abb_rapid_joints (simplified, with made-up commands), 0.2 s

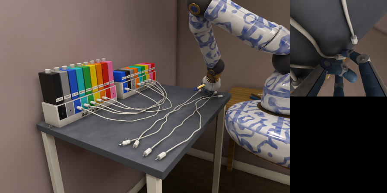R joints -25 53 -52 138 2 -24 59, 414 -282 9, 32 -66 -68, 29 -62 73, 22, tips 0 28 102, 13 8 149, -11 8 149. Torso joints 535. Base. Camera 36 803 352, 57 -76 -31, -81 -59 -4
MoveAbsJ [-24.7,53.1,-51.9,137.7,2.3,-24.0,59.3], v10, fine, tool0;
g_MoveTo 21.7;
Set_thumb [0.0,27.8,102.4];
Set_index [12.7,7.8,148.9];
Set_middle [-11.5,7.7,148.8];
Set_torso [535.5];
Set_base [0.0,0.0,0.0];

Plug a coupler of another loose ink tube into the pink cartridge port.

MoveAbsJ [-24.1,53.2,-51.5,137.3,1.9,-23.8,59.3], v20, fine, tool0;
g_MoveTo 7.1;
Set_thumb [0.0,28.0,101.9];
Set_index [-0.1,2.0,143.1];
Set_middle [1.1,0.0,142.5];
Set_base [-0.1,0.0,0.0];
